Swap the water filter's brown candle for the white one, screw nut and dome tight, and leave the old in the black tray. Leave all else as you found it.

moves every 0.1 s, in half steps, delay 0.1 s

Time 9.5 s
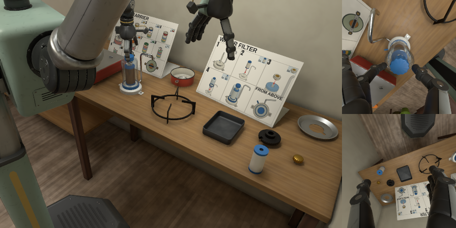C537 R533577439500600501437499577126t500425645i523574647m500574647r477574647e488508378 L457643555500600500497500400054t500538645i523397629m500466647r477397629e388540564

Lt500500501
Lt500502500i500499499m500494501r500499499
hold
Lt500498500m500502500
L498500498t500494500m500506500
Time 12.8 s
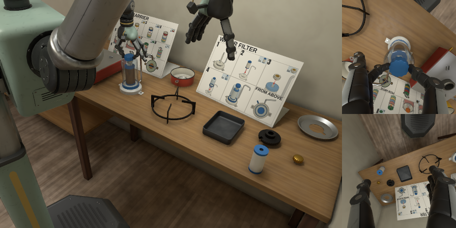C537 R533577439499600501437499577126t500425645i523574647m500574647r477574647e488508378 L457644555500600500400500505035t500527644i523417643m500474646r477422645e387549568

hold
L498498502500496500500
hold
Lt500473489i500496497m500541480
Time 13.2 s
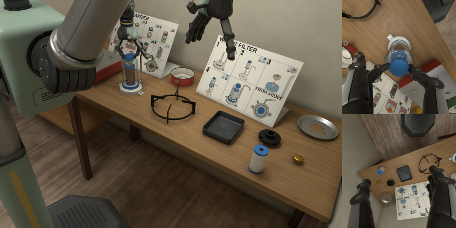C537 R533577439500600501437499577126t500425645i523574647m500574647r477574647e488508378 L457644555500600500401500485035t500527644i523417643m500474646r477422645e387548568

Lt500491498i500498499m500515496
Lt500501500i500499500m500500501
hold
Lm500500499
L498500500500502500500t500500499i500501500m500500499
L498500500500510500500t500503500i500497498m500497499r500496498
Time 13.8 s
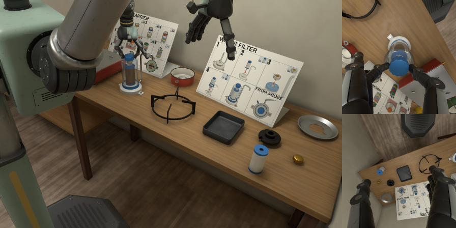C537 R533577439500600501437499577126t500425645i523574647m500574647r477574647e488508378 L457644555500600500401500485040t500530644i523416643m500472647r477422645e387548568

L498498500500550500500t500506500i500491494m500494500r500489494e504488494
L498498498502594500500t500507501i500487491m500494500r500483490
L498498498502614500500t500504501i500488492m500496501r500484490
L498498498502618500500i500490492m500499500r500487491e506482492
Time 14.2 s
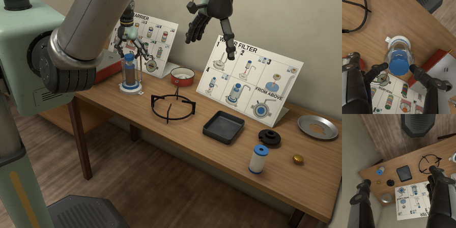C537 R533577439500600501437499577126t500425645i523574647m500574647r477574647e488508378 L457644555500600500405500532051t500535645i523407637m500466646r477409638e387545567

L498498500502618500500i500493494
L498498498502620500500i500495496r500495496
L498500498502618502500e504500498
L498500498502620502500
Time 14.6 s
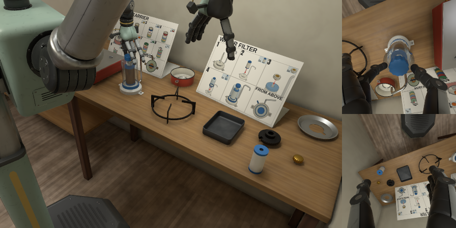C537 R533577439500600501437499577126t500425645i523574647m500574647r477574647e488507378 L457644555501600500455500589052t500536645i523399630m500466646r477399631e388542566

L498500500500620502500
L498498500500618500500e502502502
L498498498502618500500
L496498498502620500500e502506502
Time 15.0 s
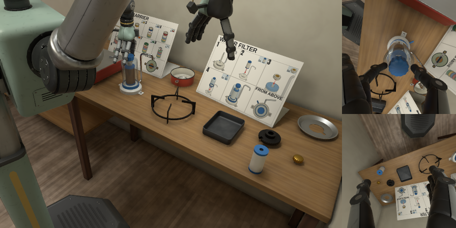C537 R533577439500600501437499577126t500425645i523574647m500574647r477574647e488508378 L457644555500600500541500591052t500536645i523398630m500466646r477398630e388542565

L498498498502620500500
L498498500502618500500
L500498500502618500500e504504502
L498498498502618500500
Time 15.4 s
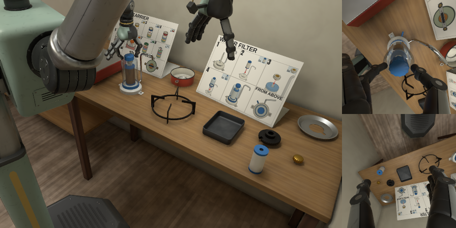C537 R533577439500600501437499577126t500425645i523574647m500574647r477574647e488508378 L457644555500600500599499515052t500536645i523398630m500466646r477398630e388542565

L498500498502620500500e504504500
L498498498502620502500e504506502
L498498500502618502500
L498498500500618500500e504502500
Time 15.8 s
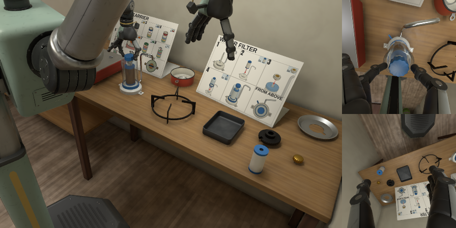C537 R533577439500600501437499577126t500425645i523574647m500574647r477574647e488508378 L457644555500600500581500441052t500536645i523398630m500466646r477398630e388543565

L498500498500620500500
L498500498502612500500
L498498498502572500500
hold
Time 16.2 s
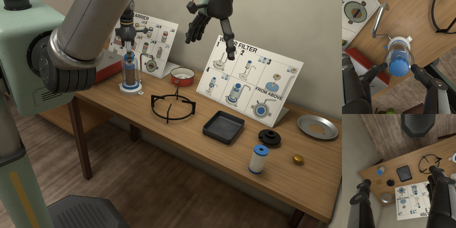C537 R533577439500600501437499577126t500425645i523574647m500574647r477574647e488508378 L457644555500600500507500400052t500536645i523398630m500466646r477398630e388542565

hold
L498498500
Lt500498500m500501500
Lt500495500m500505500
Lt500491500m500508500
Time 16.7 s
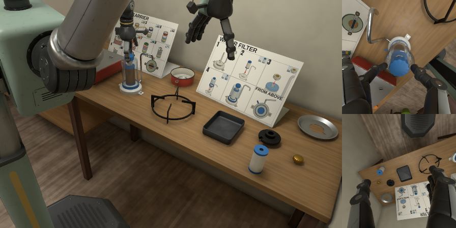C537 R533577439500600501437499577126t500425645i523574647m500574647r477574647e488508378 L457644555500600500496500400050t500535645i523398630m500467646r477398630e388541565

L498498500t500489500m500510500
Lt500490498i500501501m500513497r500501501
Lt500479493i500503503m500530488r500504504
L498498500498492500500t500467485i500506505m500546474r500506505
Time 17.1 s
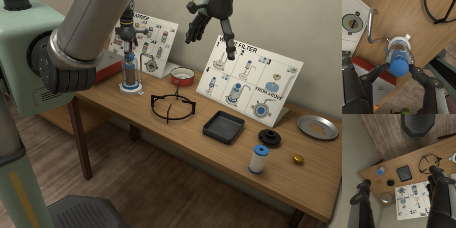C537 R533577439500600501437499577126t500425645i523574647m500574647r477574647e488508378 L457644555500600500496500400037t500529645i523399630m500474646r477399630e388541565

L498498500498450500500t500465483i500508506m500548471r500507506
L498496500500404500500t500464482i500506505m500549470r500507505
L498496500500384500500t500464483i500507505m500549471r500505504
L498496500498382500500i500507504r500504503
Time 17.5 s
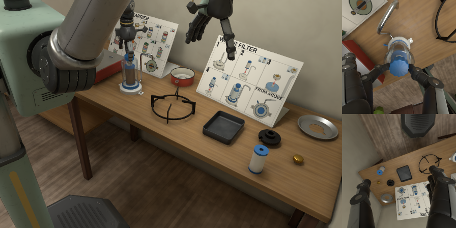C537 R533577439500600501437499577126t500425645i523574647m500574647r477574647e488508378 L457644555500600500552500415035t500527645i523407637m500475646r477408638e388545566

L498496500498382498500i500506504r500505503
L498496500500380500500i500506504r500502502e500516506
L498496500500382500500i500507504
L498496500500380500500i500504502r500503501e502510504
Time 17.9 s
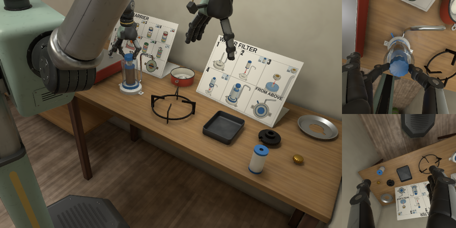C537 R533577439500600501437499577126t500425645i523574647m500574647r477574647e488508378 L457644555500600500597500475035t500527645i523413641m500475646r477412641e387548568

L498496500498380498500e502494498
L498496500498382498500i500502501r500504502
L498496500500382498500i500503501r500505503e500506502
L498496500500382500500e504494496
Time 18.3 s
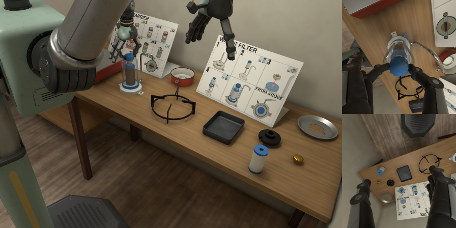C537 R533577439500600501437499577126t500425645i523574647m500574647r477574647e488507378 L457644555500600499580500560035t500527645i523418643m500474646r477416642e387549568

L498496500500380500500i500503501r500504502
L498496500500380498500e502502500
L498496500500380498500e502494498
L498496500500382498500e502496498
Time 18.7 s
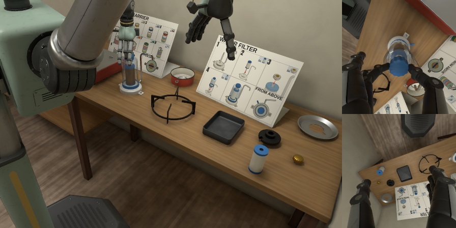C537 R533577439500600501437499577126t500425645i523574647m500574647r477574647e488508378 L457644555500600500503500600035t500527645i523421644m500474646r477421645e387549568

L498496500500382500500e504502500
L498496500498382500500i500501501r500501500e504496498
L498496500498380500500
L498496500500382500500e502506502
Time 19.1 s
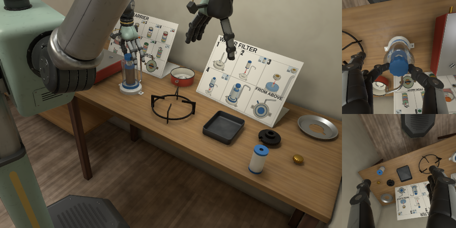C537 R533577439500600501437499577126t500425645i523574647m500574647r477574647e488508378 L457643555500600499424500565035t500527644i523421645m500474646r477421645e387548568

L498496500500382500500e504492496
L498496500500390500500
L498496500500430500500e502500500
L498496500500474498500
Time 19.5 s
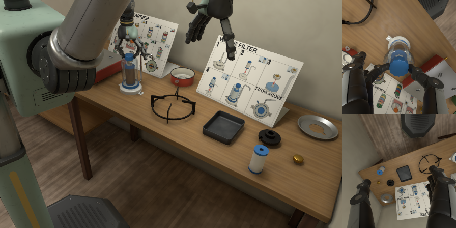C537 R533577439500600501437499577126t500425645i523574647m500574647r477574647e488508378 L457643555500600499401500486035t500527644i523422645m500474646r477422645e387549568

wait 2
Lt500472489m500540481r500501500
Lt500490497m500515496r500501500
L498496500500502500500t500501500m500500501r500499500
Lm500499500r500499500
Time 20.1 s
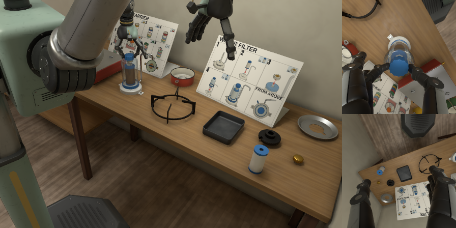C537 R533577439500600501437499577126t500425645i523574647m500574647r477574647e488508378 L457643555501600499401501484037t500528645i523422645m500474646r477423645e387548568

L498498500
L498500500500510500500t500500499m500500499
L498498500502552500500t500502500m500498500
L498498500502594500500t500506500i500492496m500494500r500492496e508484492
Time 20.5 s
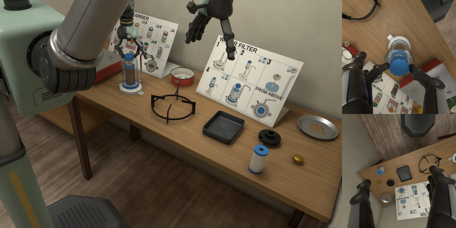C537 R533577439500600501437499577126t500425645i523574647m500574647r477574647e488508378 L457643555501600499400501491041t500530645i523422645m500472646r477421645e387548568

L498498498502616500500t500506500i500486492m500493500r500486492
L498498496502618500500t500504500i500483489m500496500r500482489e507480490
L498498496502620500500i500485489r500487491
L498498498502620502500i500489491r500490492
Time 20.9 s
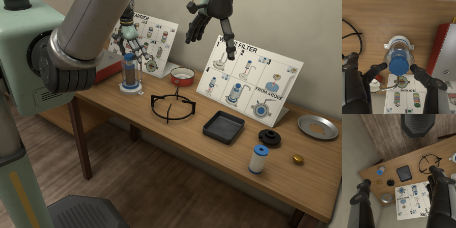C537 R533577439500600501437499577126t500425645i523574647m500574647r477574647e488507378 L457643555501600500436500576051t500535645i523405635m500466646r477404635e387544566

L498500500500620502500i500493494r500494495
L498498500500620500500i500496497r500495496e504498498
L498498498500618500500
L498500498502618500500e504500498
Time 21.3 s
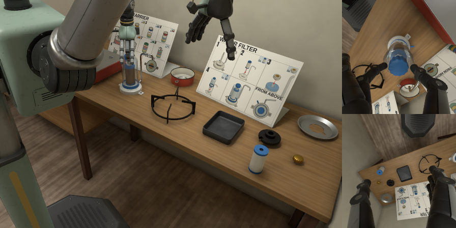C537 R533577439500600501437499577126t500425645i523574647m500574647r477574647e488507378 L457643555500600499508501600052t500535645i523398629m500466646r477398629e388542565

L498500498502618500500
L498498500502620500500
L500496500502620500500e500510506
L498498498500620500500
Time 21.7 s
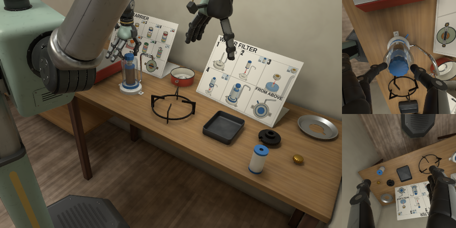C537 R533577439500600501437499577126t500425645i523574647m500574647r477574647e488508378 L457643555500600500582500557052t500535645i523398629m500466646r477397629e388541564

L496500500500620500500
L498498500502618500500e504500500
L498498498502618500500
L498500498500618500500e502502500
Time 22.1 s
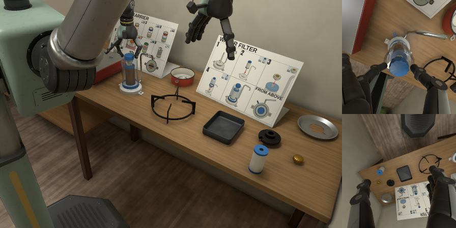C537 R533577439500600501437499577126t500425645i523574647m500574647r477574647e488507378 L457643555500600500592500461052t500535645i523398629m500466646r477397629e388542565

L498500498500618500500e502504500
L498498498502618500500
L498498498502620500500e504500500
L498498498502610500500
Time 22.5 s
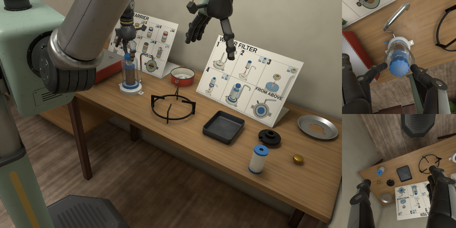C537 R533577439500600501437499577126t500425645i523574647m500574647r477574647e488508378 L457643555500600500537500407052t500535645i523398629m500466646r477397629e388542565

L498498500500568500500
L498498500500526500500
L498498500
hold
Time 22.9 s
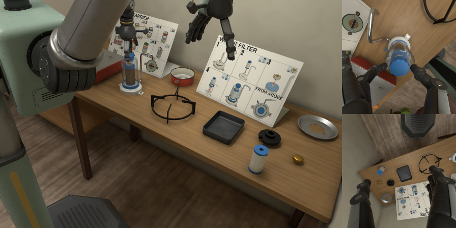C537 R533577439500600501437499577126t500425645i523574647m500574647r477574647e488508378 L457643555500600500496500400052t500535645i523398629m500466646r477397629e388541565

Lt500499500m500501500
Lt500495500m500505500
L498498498t500492500m500508500
Lt500490500m500510500
Lt500491498i500502501m500513497r500502501
Lt500480494i500506505m500529489r500504503
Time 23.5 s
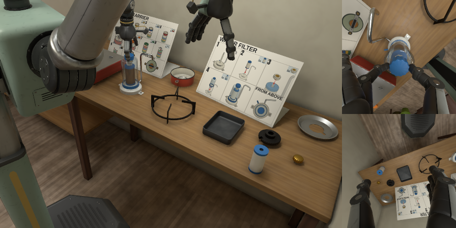C537 R533577439500600501437499577126t500425645i523574647m500574647r477574647e488508378 L457643555500600500497500400039t500529645i523398630m500473647r477397629e388541565

L498500498500490498500t500468486i500506505m500545475r500506505
L498498498500450498500t500466484i500506505m500548472r500506505
L498498498498406500500t500464483i500506505m500549471r500506505
L498498500498386500500i500507505r500507505
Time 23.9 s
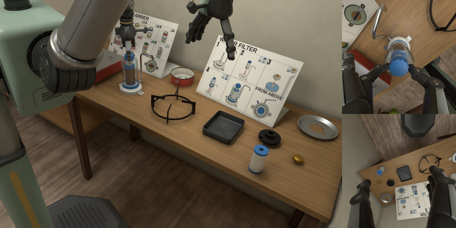C537 R533577439500600501437499577126t500425645i523574647m500574647r477574647e488508378 L457643555500600500532500405035t500527644i523405636m500474646r477405635e387544566

L498496500498382500500t500465484i500507504r500507504
L498498498498380500500i500507504r500507504
L498498498498380500500i500507504r500507504e500516506
L498498498500380498500i500507504r500507504
